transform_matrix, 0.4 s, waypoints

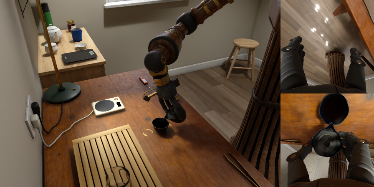R 405 -459 91, -9 36 -93, -74 -65 -18, 73, tips 0 -47 145, 23 37 146, 0 44 146, -23 37 146. L 699 237 95, 0 0 -100, 0 -100 0, 126, tips 0 76 145, 23 -74 147, 0 -74 147, -23 -74 147. Camera 1087 -307 628, -77 -34 -54, -39 92 -3
right matrix: 0.671 -0.736 -0.089 0.405 -0.669 -0.653 0.355 -0.459 -0.320 -0.179 -0.930 0.091; gripper: 0.073; thumb: 0.000 -0.047 0.145; index: 0.023 0.037 0.146; middle: 0.000 0.044 0.146; ring: -0.023 0.037 0.146
left matrix: 1.000 0.000 -0.001 0.699 0.000 -1.000 0.001 0.237 -0.001 -0.001 -1.000 0.095; gripper: 0.126; thumb: 0.000 0.076 0.145; index: 0.023 -0.074 0.147; middle: 0.000 -0.074 0.147; ring: -0.023 -0.074 0.147

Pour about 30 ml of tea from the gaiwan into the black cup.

right matrix: 0.657 -0.744 -0.124 0.406 -0.644 -0.639 0.421 -0.462 -0.392 -0.196 -0.899 0.095; gripper: 0.058; thumb: 0.000 -0.023 0.142; index: 0.023 0.024 0.144; middle: 0.000 0.031 0.145; ring: -0.023 0.024 0.144
left matrix: 1.000 0.000 0.000 0.699 0.000 -1.000 0.000 0.237 0.000 0.000 -1.000 0.095
